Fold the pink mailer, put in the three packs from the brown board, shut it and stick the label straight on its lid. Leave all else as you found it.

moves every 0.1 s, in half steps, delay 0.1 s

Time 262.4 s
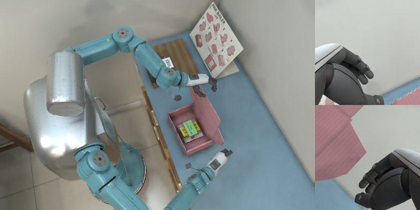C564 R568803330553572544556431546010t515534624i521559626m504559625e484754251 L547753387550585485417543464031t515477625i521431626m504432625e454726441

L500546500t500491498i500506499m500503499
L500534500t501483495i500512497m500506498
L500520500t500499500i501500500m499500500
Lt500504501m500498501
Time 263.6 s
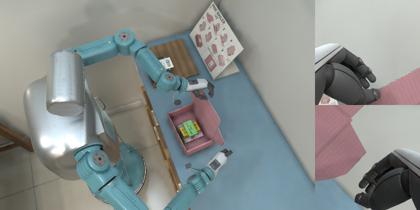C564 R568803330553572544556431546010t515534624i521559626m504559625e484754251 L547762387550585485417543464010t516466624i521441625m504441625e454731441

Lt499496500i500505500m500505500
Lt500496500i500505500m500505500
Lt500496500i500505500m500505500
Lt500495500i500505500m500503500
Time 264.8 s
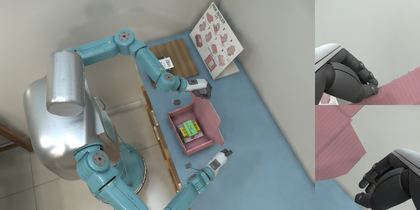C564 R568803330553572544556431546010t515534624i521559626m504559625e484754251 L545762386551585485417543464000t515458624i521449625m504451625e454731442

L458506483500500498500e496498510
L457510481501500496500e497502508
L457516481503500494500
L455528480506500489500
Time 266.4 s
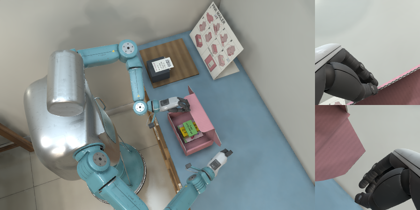C564 R568803329553572544556431546010t515534624i521559626m504559625e484754251 L520776378579561497441576475000t514458624i521449626m504451625e452744443

L479534590507494505500t501496499i500503499m500499500e467498563
L494548607509494508500t501498499i500501499m500498500e457500572
L500548608511496508500t501500500i500499500m500497500e456496568
L505552602511498508500t501505500i500492501m500493500e458494558
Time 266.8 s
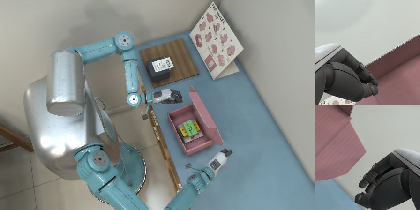C564 R568803330553572544556431546010t515534624i521559626m504559625e484754251 L515783397577564503438575476000t514459624i521449626m504450625e444744457

L509556601511498510500t501502500i500498500m500496500e459494550
L514562598512500512500t500505500i500495499m500494500e462496542
L519562594512502512500t500502500i500499499m500498500e468498533
L537552583510506512500t500504500i500496499m500496500e471504526
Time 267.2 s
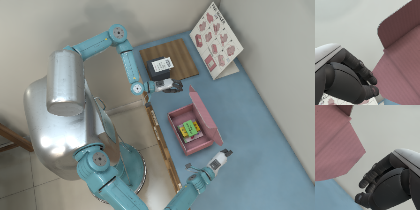C564 R568803330553572544556431546010t515534624i521559626m504559625e484754251 L517796418572569509433572483003t515462624i521444625m504444625e436743466

L550538567509512510500i500497500e479510517
L534522538e488508508
L512508512502504502500e498504502
hold
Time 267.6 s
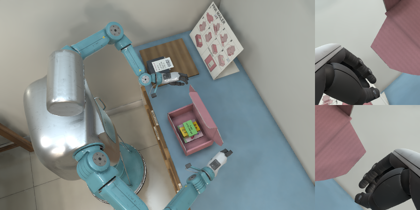C564 R568803330553572544556431546010t515534624i521559626m504559625e484754251 L525803430569572509429569490009t515465624i521441625m504441625e433745468

hold
hold
hold
L502498498
hold
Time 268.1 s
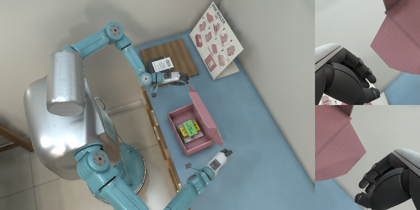C564 R568803330553572544556431546010t515534624i521559626m504559625e484754251 L525803430569572509428569491009t515465624i521441625m504441625e433744468

hold
hold
R510500516 L517498495
R515498533 L535498488
R509498540 L536500480
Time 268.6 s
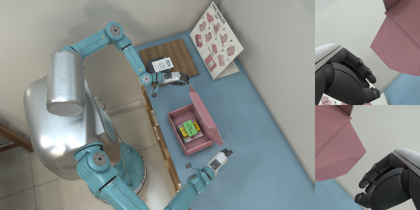C564 R569803332553572544556431546010t515534624i521559626m504559625e486755253 L527802429569572509428569491009t515465624i521441625m504441625e436745466

R496500536 L523502473
R481502519 L499502471
R469504501 L480504476e505502495
R465504492 L471504481
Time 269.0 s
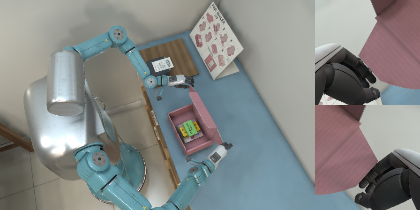C564 R567803337553572544556431546010t515534624i521560626m504559625e486755254 L530803424569572509428569490009t515465624i521441625m504441625e438746463

R465504492e491486482 L471502481
R466502496 L473502479
R465500500 L476500476
R456502507i501500500 L475500465
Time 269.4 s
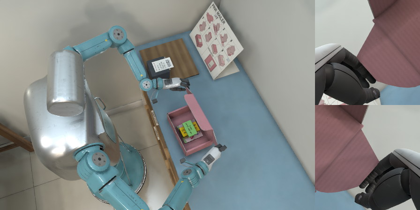C564 R561803335554572544556431545010t515534624i520559625m504559625e484753250 L524803420569572509428569490009t515465624i521441625m504441625e437747464

R451500516 L477498454e513504484
R461492526 L492490450i501499501e522498475
R478486535 L510484455e525496474
R489480543 L521478459e525494472
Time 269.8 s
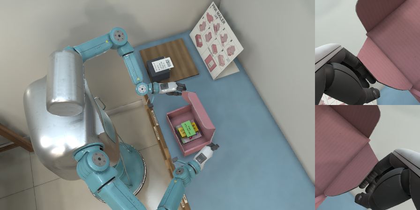C564 R552802338553572544556431545010t515534624i521559625m504559625e483752250 L521802412569572508428569490009t515465624i521441625m504441625e440748460

R490478545 L524478464e525492472
R485486538 L518484466
R483494528i500501500 L509494469
R492498513 L505498485
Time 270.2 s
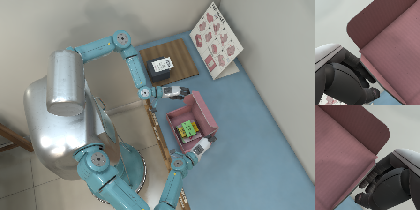C564 R550799347553572544556431546010t515534624i521559625m504559625e486753252 L525799404569572509428569490009t515465624i521441626m504441625e445747455

R506498499 L501500506
R523498482 L501500533
R534500465i500502500 L498500550i500498500e479488531
R535502449 L488500561e471484540
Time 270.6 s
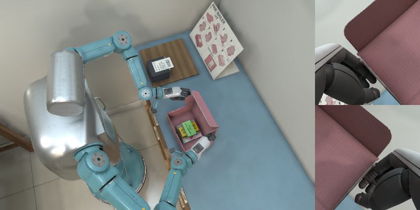C564 R552799345553572544556431546010t515534624i521559625m504559625e485752252 L525799408569572509428569490009t515465624i521441626m504441625e442746458

R530500444i500501500 L480500558e469486539
R516500462 L484502536i500501500
Ri500499500 L494500513
R500502498
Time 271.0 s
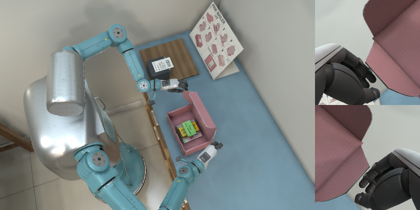C564 R557799336553572544556431546010t515534624i521560625m504559625e483751249 L522798417569572508428569491010t515465624i521440626m504441625e438744464

hold
R498496500500500502500t500497500i500503500m500503500 L500496500498500502500t500503500i500498500m500497500
R488468500499492516500t500495500i500505500m500505500 L495468495488508510500t500505500i500495500m500495500
R478442500501486533500t500498500i500502500m500502500 L488442490478518521500t500502500i500498500m500498500
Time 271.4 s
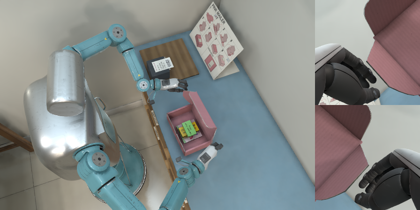C564 R557798336551573544557432546012t515533624i521561625m504561625e482748247 L522798417568573507427568490011t515467624i521440626m504440625e437742466

R478444498501486533500t500494500i500506500m500506500 L488444490476518522500t500506500i500494500m500494500e475436530
R486462500502488525500t500495500 L493462493481514517500t500505500i500495500
R494474501503490521500 L499474496486510514500t500505500
R496478501501490520500 L498476498486510514500
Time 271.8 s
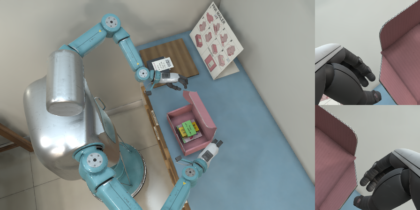C564 R552788336531582549565444552024t515527624i521567625m504567625e482738245 L520788414557582488418556490023t515472624i521434626m504434625e432731471

R496478501501490520500t500497500i500503500m500503500 L496478499486510514500t500503500i500497500m500497500
R498478502500490522500t500497500 L498480500483510515500t500503500
R502482498500490522500 L502482500483510515500
R505482497500490522500 L502484500483512515500
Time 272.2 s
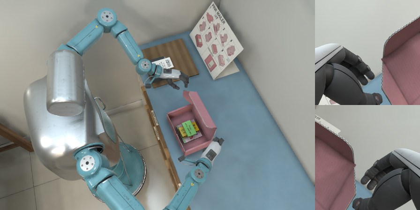C564 R551784337514585551569454557030t515524624i521570625m504570625e486725248 L519783413546585475411545490030t515476624i521431626m504431625e429725473

R506486499501488529500t500499500i500501500m500501500e521448532 L504488503479514519500t500501500i500499500m500499500
R510490502500484538500e531462544 L505492505471516528500
R521500508499480544500e546482563 L521498508468518531500
R539508519499480544500e559506583 L545504510469520529500
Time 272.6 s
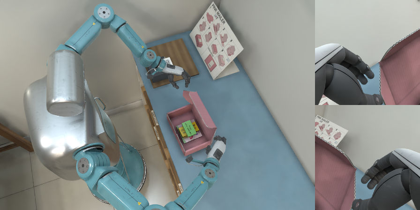C564 R551781337488585552571471564032t515523624i521571625m504571625e492718258 L519781413528585455404528493032t515477624i521430626m504430625e430716470

R554514529501482541500 L561512512471518526500
R542528540501488531500e552552588 L556522503477514518500e566506434
R519540544501492518500e530562560 L542538489486510512500e552540454
R497538542e515546531 L527538472e538544470
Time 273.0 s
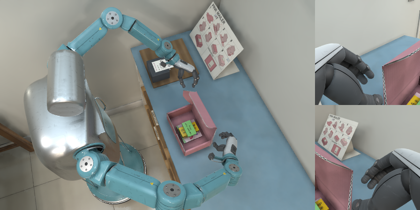C564 R559785344460578549569489572032t515523624i521571625m504571625e503727276 L530785414508578437401511502032t515477624i521430626m504429625e444716457

R487524542e508524513 L521524461498500502500
R482512535 L513512462500500500500
R482506525 L504506466500500498500t501501500
R479500515503500496500 L496502473501500496500
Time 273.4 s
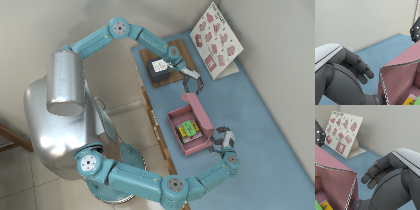C564 R556790352459577549568490573033t514523624i521571625m504571625e504730277 L534790407505577436400509503032t514477624i521430626m504429625e447720452

R476500510503500492500t502500500 L490502476503500492500
R464508498507500485500 L474510473507500485500t502499500
R450520485512500476500 L456520472510500475500
R441528478516500468500t503501500 L444528472514500468500t503499500
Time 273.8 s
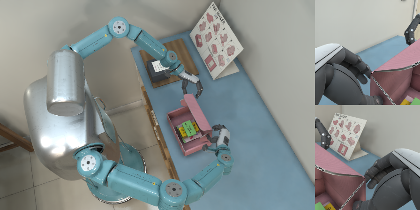C564 R550791352465578551567482572034t514522624i521571625m504571625e500731267 L530791401512578439402517504033t514478624i521430626m504429625e442726460

R443532478516500464500t503501500 L441532476515500462500t503499500
R449532479516500462500t504501500 L448532481515500460500
R456532483516500462500 L456530484515500460500
R460532483516500462500 L460530485515500460500
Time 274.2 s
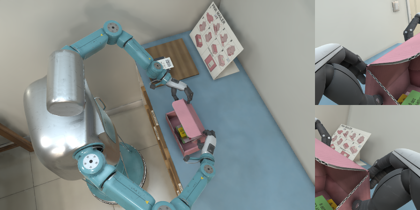C564 R540797348487578561558457569033t515523624i521571625m504571625e489742253 L520797397533579448410542507033t515477624i521429626m504429625e428754470

R462532485516500464500 L462530485515498462500e435608489
R462532485516500464500 L464532484515498462500t502499501
R464534486516500462500 L464532484515500462500i499500499
R466536486516500466500 L464534484514500464500
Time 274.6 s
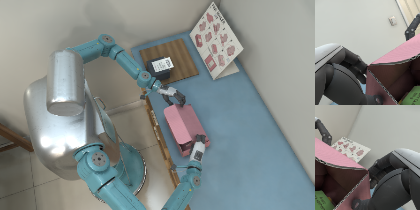C564 R532803345507572569543436563033t516523624i521571625m504571625e479755247 L513803394554572457425564513033t515477624i521429626m504429625e414776466

R469534489515500470500 L468534484512500467500
R477530492512500476500t501500500i500498500 L476530486508502475500
R483526493509502483500 L481526491507500483500i501500501
R493508491506502491500 L488508500506500489500
